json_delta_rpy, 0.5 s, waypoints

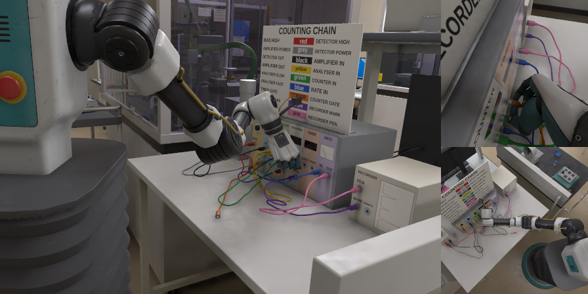R 496 -585 891, 54 -27 -80, -82 -39 -42, 2, tips 16 34 106, 18 57 108, 7 45 63, -10 43 56, -22 41 51. Base. Camera -651 -347 1266, 96 -1 -27, 0 -100 3

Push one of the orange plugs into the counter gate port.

{"arm": {"position": {"x": 1.2, "y": -1.7, "z": 0.2}, "rotation": {"roll": -0.6, "pitch": 0.1, "yaw": 0.2}, "grip": 0.00, "thumb": {"thumb_x": 2.0, "thumb_y": 11.1, "thumb_z": -5.0}, "index": {"index_x": 2.6, "index_y": -13.0, "index_z": -7.9}, "middle": {"middle_x": 0.0, "middle_y": 0.0, "middle_z": 0.7}, "ring": {"ring_x": -0.1, "ring_y": 0.3, "ring_z": -0.2}, "little": {"little_x": 0.7, "little_y": -0.8, "little_z": 0.7}}, "base": {"forward": -0.3, "left": -0.3, "turn_left": 0.0}}
